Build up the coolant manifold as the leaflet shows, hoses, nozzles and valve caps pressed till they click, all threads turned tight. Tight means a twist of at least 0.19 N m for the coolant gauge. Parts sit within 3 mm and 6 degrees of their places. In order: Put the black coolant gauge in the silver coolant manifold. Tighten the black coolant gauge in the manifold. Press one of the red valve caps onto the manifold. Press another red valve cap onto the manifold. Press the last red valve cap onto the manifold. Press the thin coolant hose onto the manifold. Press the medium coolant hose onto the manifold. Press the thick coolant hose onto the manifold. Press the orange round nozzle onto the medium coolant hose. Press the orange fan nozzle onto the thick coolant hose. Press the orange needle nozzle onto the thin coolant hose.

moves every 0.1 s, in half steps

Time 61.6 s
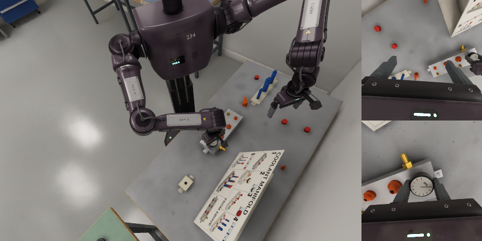C558 R518734352500600500416500446049e449643337 L590677361500600500405500468110e602578429

hold
hold
R498494500498500500514
hold
hold
hold
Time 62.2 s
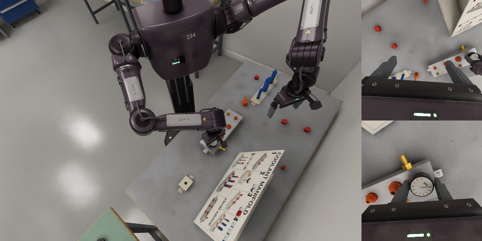C558 R518734352500600500414500448061e449643338 L590677361500600500405500468110e602578429

hold
hold
R496500501500492500500
R498500502500460500500
R498500502500426500500
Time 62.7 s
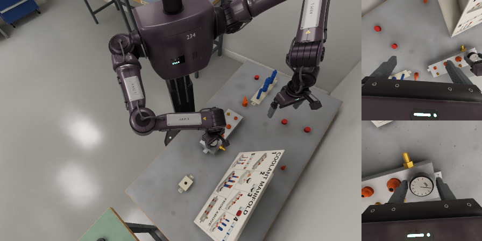C558 R518734352500600499428500431063e450642337 L590677361500600500405500468110e602578429

R498498502500410500500e513472494
R496498501500408500500
R498498502500408500500
R498498502500408500500e515472496
R498498502500408500500
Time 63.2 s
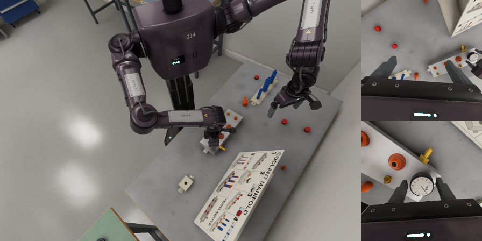C558 R518734352500600499508499400063e452635336 L590677361500600500405500468110e602577429

R498498502500410500500
R498498502500410500500e518470499
R498498502500408500500
R498498502500408500500
R498498502500412500494
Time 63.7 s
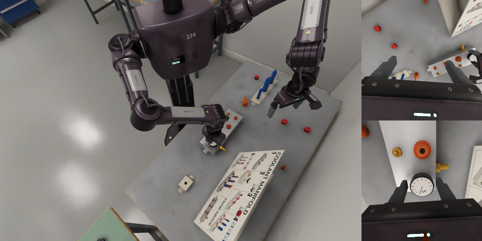C558 R518734352500600500576500435063e457627335 L590677361500600500405500468110e602577429

R498498502500430500500e516474502
R496498501500452500500
R496498499498476500500
R498500500498494498494
R498500502500500500500
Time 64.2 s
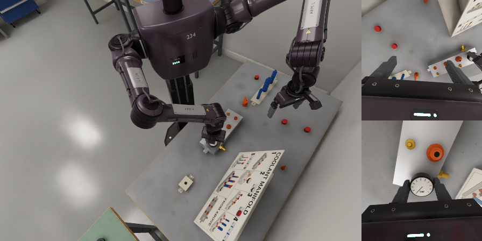C558 R518734352500600499595499470051e459623335 L590677361500600500405500468110e602578429

R496498501500500500494
R498498502
hold
hold
R498498502500542500494
R498498502500584500500
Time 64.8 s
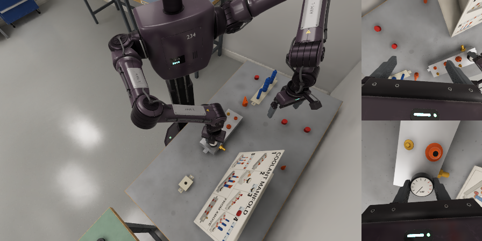C558 R518734352500600499591500458049e458624335 L590677361500600500405500468110e602578429

R498498502500598498500e486532500
R498498502500598498500
R498498502500600498500
R496498501500600498500
R496498501500598498500e490526503
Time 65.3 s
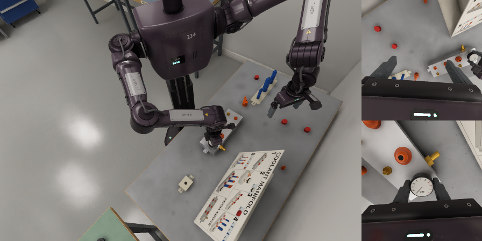C558 R518734352500600500518500402049e453634335 L590677361500600500405500468110e602577429

R496498501500596498500
R496498501500586500500
R496498501500572500500
R496498501500558500500
R496496501500546500500
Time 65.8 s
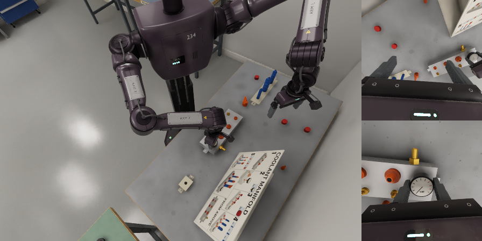C558 R518734352500600500446500416049e451640337 L590677361500600500405500468110e602578429

R496496501500536500500
R498496502500530500500
R498496502500522500500
R498496502500514500500
R498498502500512498500
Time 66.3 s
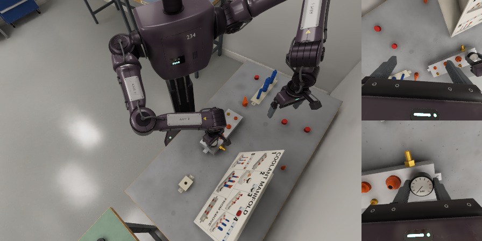C558 R518734352499600500428500430049e450642337 L590677361500600500405500468110e602578429

R498498502498512498500
R498498502498510500500
R498498500500510500500
hold
hold
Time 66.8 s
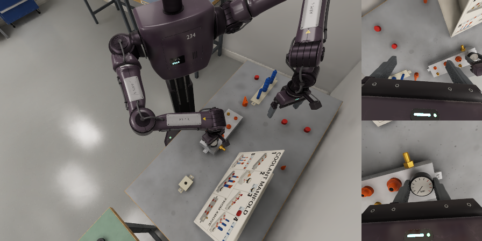C558 R518734352500600499423500436049e449643337 L590677361500600500405500468110e602578429

R498498502500502500519
hold
hold
hold
hold
hold
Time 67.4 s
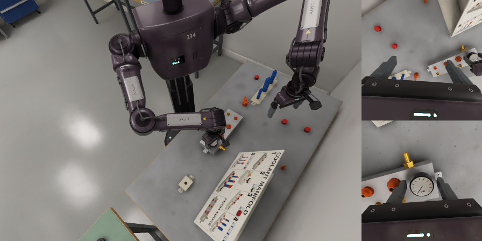C558 R518734352500600500422500437068e450643337 L590677361500600500405500468110e602578429

R496494501e505488497 L503498506500500500460
R494470501e506464489 L529500526500504500460
R486446496e499438480 L558502548500508500460
R448450481e459436472 L572502560498506500500
R408464463e413456474 L572504560494504501460
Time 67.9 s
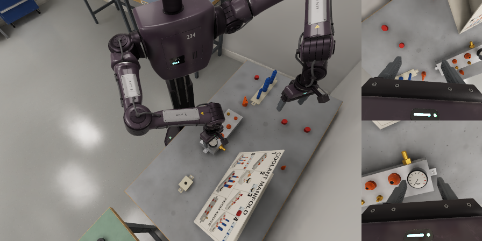C558 R513725350500600499422500437068e446631333 L602678369499600500404499472081e605582440

R387478454e389474483 L561504555494502501469
R380484451e386476494 L552506548494500503500e504526557
R380490451e388478505 L547508539494498503500e498514544
R384490450e391478515 L544506532494496503500e495504534
R386492452e394480524 L541508528493494507500e496504528
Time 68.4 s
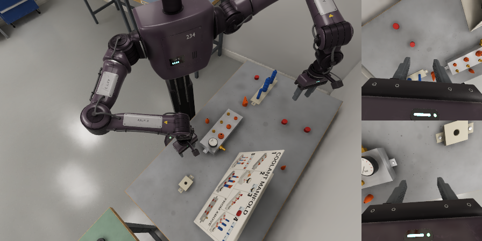C558 R482721336500600500422500437068e413624332 L617680381495600492404493472050e607589457

R387492454e401480533 L539508524491492509500e498512526
R395498459e414484535 L536510519488488511500e500520526
R406502463 L534510517486486512500e497512524
R429508472 L533516513482486514500e496514526
R454512482 L531522508478482513500e496516526
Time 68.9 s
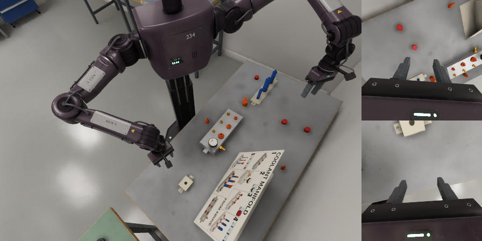C558 R456721325500600500422500437068e391620342 L628684385486597479410478463050e605593465

R475510490 L530534500474478513500e497516522
L533548494472474512500
L535570481472466512500
L535588464474460511500
L535600454483460504500
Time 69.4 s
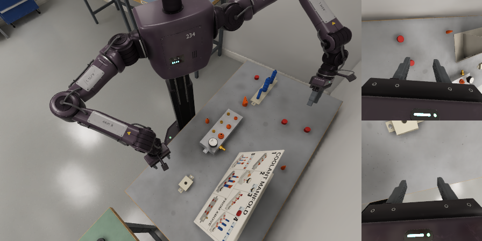C558 R453722324500600500422500437068e389620343 L638700381485586451426457448050e606601468

L533604452494464499500
L528598455507472493500
L525590463520480487500
L522574475529488480500
L518560486536494475500
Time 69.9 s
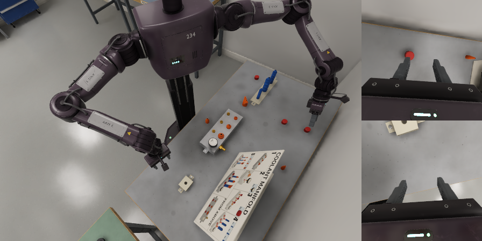C558 R453722324500600500422500437068e389620343 L646727370503591458437469429050e610626456

L517544494538498471500
L514532500536502471500
L508514501523502481500
L500502502
L497498504502500498500
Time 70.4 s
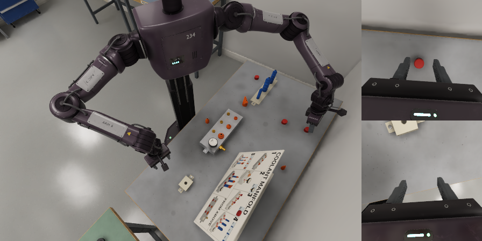C558 R453722323500600500422500437068e389620343 L650734369520596481434499425050e610635445

hold
L497500504
L495524509
L492546515502500498500
L490550513
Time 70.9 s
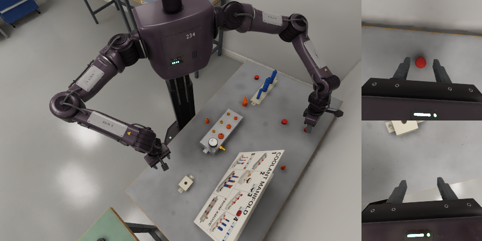C558 R453722324500600500422500437068e389620343 L650738371521596482434500425050e609638445

L495538507
L497522504
hold
L498496502
L496496501500500500464
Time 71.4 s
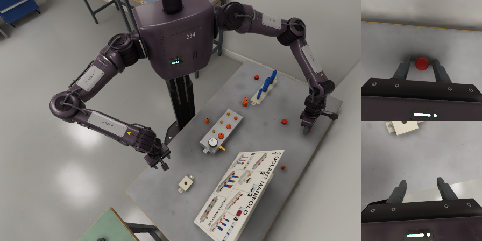C558 R453722324500600500422500437068e389620343 L649746372521596483434501425050e608640443

hold
hold
hold
hold
hold
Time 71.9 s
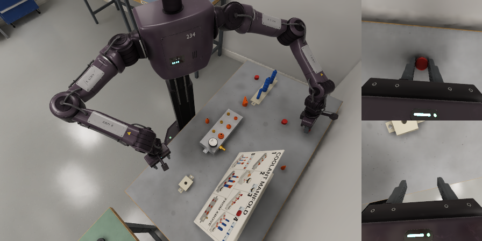C558 R453722324500600500422500437068e389620343 L649746372521596483434501425027e608640443

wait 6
L495496503
hold
hold
L498496502
hold
L496494501
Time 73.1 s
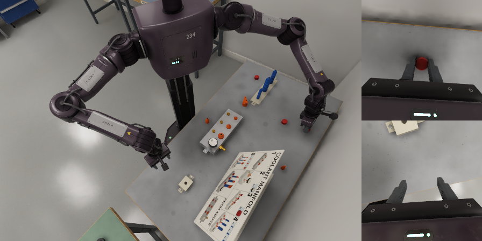C558 R453722324500600500422500437068e389620343 L649745372521596483434501425027e608640444

L481478503
L461462507500504500500
L428458510500522500500
L395462512500544500500
L379468514500560500500
